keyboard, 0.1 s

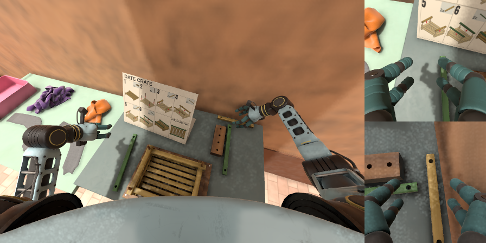R 324 614 413, -54 81 23, 38 0 92, 75, tips 19 -46 131, 19 46 131, -19 46 131, -19 -46 131. L -359 503 279, 8 82 57, 99 0 -15, 38, tips 19 27 131, 19 -27 131, -19 -27 131, -19 27 131. Base. Head 0 57. Camera 1488, 0 84 54, 100 0 0

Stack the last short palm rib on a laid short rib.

R> a2 f12 k1
